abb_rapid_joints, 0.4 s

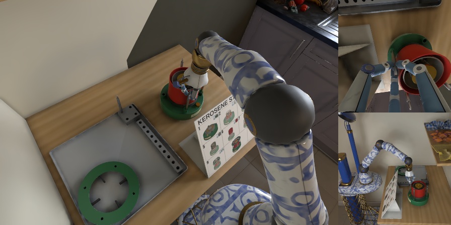R joints -12 34 -39 88 26 63 2, 561 -122 1041, 7 2 -100, 82 -57 5, 6, tips 0 -11 146, 10 6 145, -9 5 146. Torso joints 572. Base. Camera 264 264 1636, 39 -37 -84, -62 -78 5
MoveAbsJ [-11.6,34.2,-38.5,88.2,26.4,62.9,1.8], vmax, fine, tool0;
g_MoveTo 6.0;
Set_thumb [0.0,-11.0,145.5];
Set_index [10.0,5.6,145.5];
Set_middle [-9.1,5.1,145.5];
Set_torso [571.7];
Set_base [0.0,0.0,0.0];

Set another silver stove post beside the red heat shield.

MoveAbsJ [-11.7,34.0,-38.6,88.2,26.3,62.9,1.9], vmax, fine, tool0;
g_MoveTo 5.1;
Set_thumb [0.0,-12.0,145.5];
Set_index [10.5,5.7,146.0];
Set_middle [-9.4,5.5,145.7];
